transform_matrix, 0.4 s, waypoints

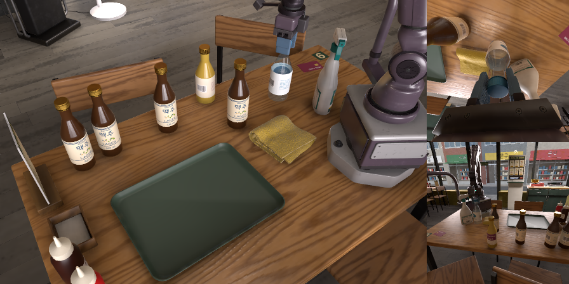R 235 -210 234, 0 0 -100, -50 -87 0, 32. Camera 464 694 763, -2 -71 -71, -100 3 0
matrix: 0.866 -0.500 0.000 0.235 -0.500 -0.866 0.002 -0.210 -0.001 -0.001 -1.000 0.234; gripper: 0.032

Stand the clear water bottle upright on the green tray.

matrix: 0.867 -0.499 0.000 0.306 -0.499 -0.867 0.000 -0.070 0.000 0.000 -1.000 0.235; gripper: 0.025
